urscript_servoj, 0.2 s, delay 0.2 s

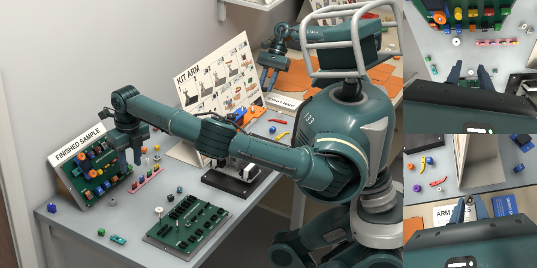R joints 68 108 -74 100 -47 79 94, 312 -467 865, 18 58 -80, 96 -29 1, 24. L joints 116 21 -121 59 -58 86 -4, 588 188 931, 1 -1 -100, -57 -82 0, 37. Torso joints 252. Base. Camera 60 1492 1935, 20 -81 -54, -97 -24 0
servoj([1.1883, 1.8808, -1.2911, 1.7457, -0.8255, 1.3828, 1.6377]) # right
rq_move(198) # right
servoj([2.0314, 0.3719, -2.1137, 1.0360, -1.0147, 1.4934, -0.0784]) # left
rq_move(170) # left
set_torso([0.252])
set_base([0.000, 0.000, 0.0000])

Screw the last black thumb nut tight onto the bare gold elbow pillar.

servoj([1.1880, 2.1051, -1.1589, 2.0889, -0.8319, 1.4898, 1.6498]) # right
rq_move(222) # right
set_base([0.000, 0.000, -0.0002])
